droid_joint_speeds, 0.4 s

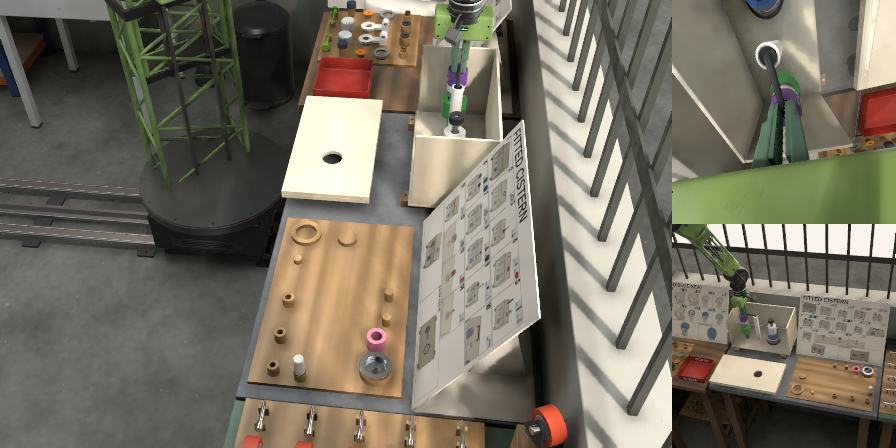R joints -18 46 107 0 27 60, 803 241 976, 0 1 -100, -68 -74 -1, 6. Torso joints 783. Base. Camera 1702 -682 1819, -58 39 -71, 58 82 -2

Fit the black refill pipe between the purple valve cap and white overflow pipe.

[0.00, -0.05, 0.01, 0.00, 0.03, 0.00, 0.80, 0.000, 0.000, 0.000, 0.000]
